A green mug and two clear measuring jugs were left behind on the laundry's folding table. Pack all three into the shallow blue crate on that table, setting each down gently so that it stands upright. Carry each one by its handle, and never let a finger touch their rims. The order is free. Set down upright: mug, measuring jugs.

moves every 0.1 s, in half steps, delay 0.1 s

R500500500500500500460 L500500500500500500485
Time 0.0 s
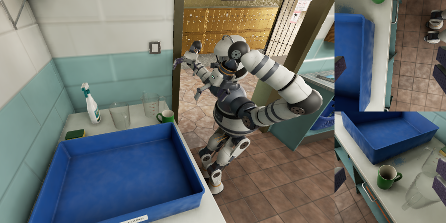C536 R524590478458545421409479537120e550606576 L546592401474594522592517535120e613569360

R504502511500500500460 L502496490499500508500
R512506527500500500460 L506490472494500524469
R520508548500500500460 L514484454491500540500
R525508563500500500460 L519480441489498550460
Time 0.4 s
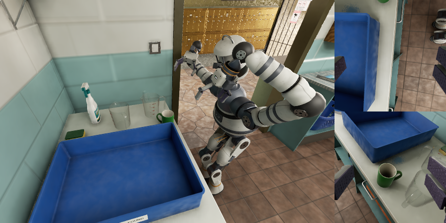C536 R526591482458544421409479537080e553610578 L547590396462591519589530534111e619573356

R523506571500500500480 L522478429488498558463
R519506567 L525476423486496562471
R516504557 L531476420485494563500
R512504547 L538478418487492564481
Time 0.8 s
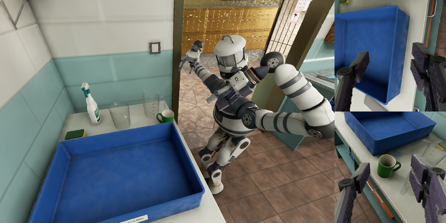C536 R530592495457544421410479537060e561619583 L552586382429569511569565532059e632592345

R509502530 L542480418489490565500
R504502515 L546484415491488566480
L553488414492486564500
L557492414493484562500
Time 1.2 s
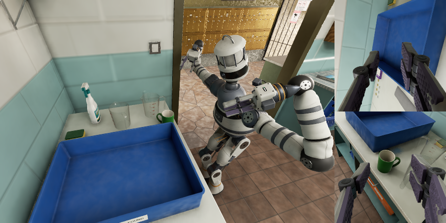C536 R531592499457544421409479537060e563621584 L560582367405532503532590531028e630623336

L565496415494482563500
L574504416495480561500
L582514418497478562500e425634537
L587524420498476560500e436630553
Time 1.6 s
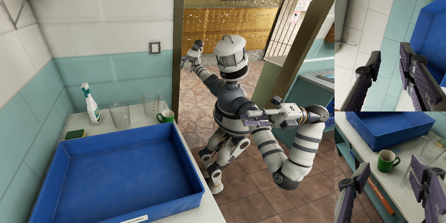C536 R531592499458544421409479537060e563621584 L576583349402485489482594528028e615652339

L594538425500472559500e432620566
L596552431501472557500e420602574
L594568440502470555500e404584580
L587582451500470555500e394566587
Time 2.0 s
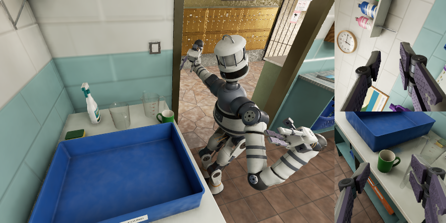C536 R531592499458544421409479537060e563621584 L594594337418449473443579522028e599672353

L579594465501470553500e387546595
L566606474501468553500e382526601
L550618485504466552500e375504607
L532624497506464551500e375480607
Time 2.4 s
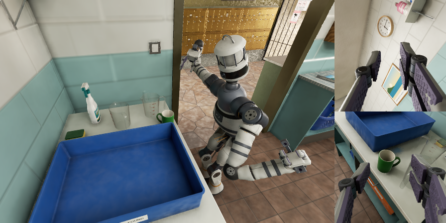C536 R531592499457545421409479537060e563621584 L605611333444428459419558509028e577678372

L512624507509464550500e377456608
L491624516513462545500e384434606
L467616525517460540500e393412606
L446608533523458536500e400382594
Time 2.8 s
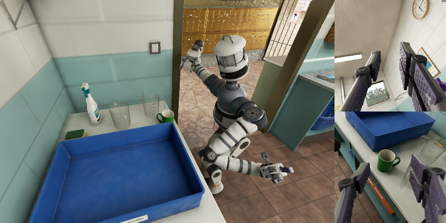C536 R531592499457544421410479537060e563621584 L603637336485420441405527488028e555667392

L424588543531456529500e412352582
L409566550539458521500e427326566
L398538558546462516500e450304550
L398514564550470511500e480296526
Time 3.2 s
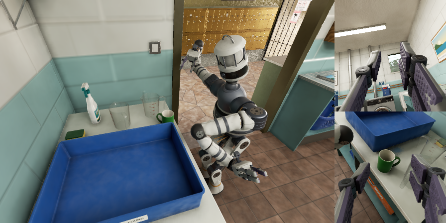C536 R531592499457545421409479537060e563621584 L586648346514439422407519468028e540636406

L400496574556478507500e508296521
L407484584559486506500e533302523
L414478591559494504500e553324528
Re505498502 L424476600560500502500e568344519
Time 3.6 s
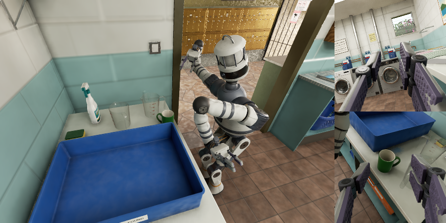C536 R531592499458544421409479537060e563621584 L569645362523473406409528469028e545598411

L433476604560506502500e574368506
L437480610563508501500e576392496
L439474611560510502500e577408494
L440472611560512502500e567428486
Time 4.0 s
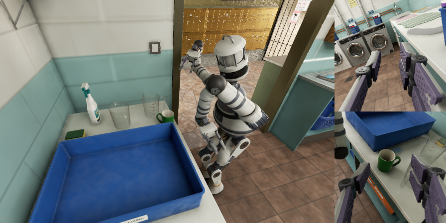C536 R531592499458545421409479537060e563621584 L558642380519508402408535485028e559575411

L440472613558516501500e553448479
L440468611556518502500e539464476
L436466607553520503500e527478479
L428464604551520503500
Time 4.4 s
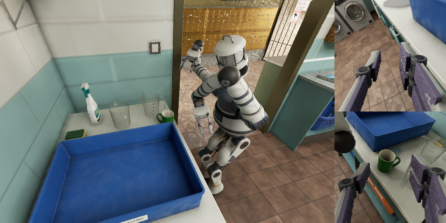C536 R531592499458544421409479537060e563621584 L547636402507543410407535510028e568567408

L419462596544522504500
L409462584536524507500
L398468573526526511500
L387474564520528513500
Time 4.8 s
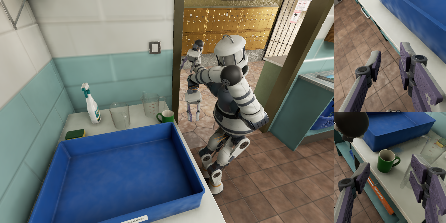C536 R531592499457544421410479537060e563621584 L530629418492564423409526531028e568567409

L379482552513530515500e469528517
L373490541509534515500e462534512
L370498533504538515500e462536512
L368506528502540516500e467534512
